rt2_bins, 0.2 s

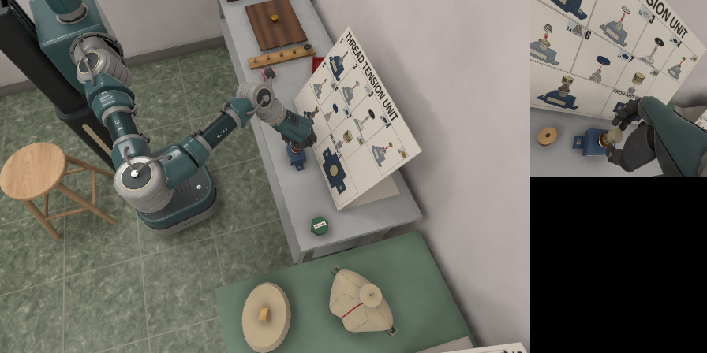R 461 -454 893, 0 1 -100, 82 -58 0, 34, tips 15 22 124, 24 71 125, 6 71 125, -10 40 66, -22 39 59. Base. Camera 190 -891 1690, 16 42 -89, 90 -44 -5

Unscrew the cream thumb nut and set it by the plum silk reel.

0 128 128 127 129 128 47 165 128 128 128 128 128 128 128 128 128 128 128 128 128 128 128 128 128 128
